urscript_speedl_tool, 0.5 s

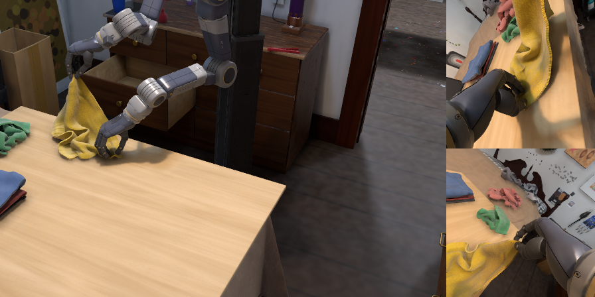R -424 731 1522, -25 97 -7, -97 -25 5, 0, tips 19 46 122, 26 59 126, 4 54 124, -12 51 122, -28 53 109. L -294 915 1372, -4 100 -8, 99 5 13, 17, tips 15 -35 122, 21 -64 124, 4 -68 125, -12 -63 122, -27 -65 109. Base. Camera 943, 3 54 84, 100 -5 0

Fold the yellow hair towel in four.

speedl(in_tool([0.008, -0.003, -0.011, 0.00, 0.00, 0.00]), a=5) # right
rq_move(255) # right
set_thumb([0.000, 0.000, 0.000]) # right
set_index([0.000, 0.000, 0.000]) # right
set_middle([0.000, 0.000, 0.000]) # right
set_ring([0.000, 0.000, 0.000]) # right
set_little([0.000, 0.000, 0.000]) # right
speedl(in_tool([-0.002, 0.000, -0.029, 0.00, 0.00, 0.00]), a=5) # left
rq_move(165) # left
set_thumb([0.000, 0.021, 0.004]) # left
set_index([0.000, -0.012, 0.001]) # left
set_middle([0.000, -0.011, 0.003]) # left
set_ring([0.000, -0.020, 0.000]) # left
set_little([0.000, -0.020, 0.000]) # left
set_base([0.000, 0.000, 0.000])
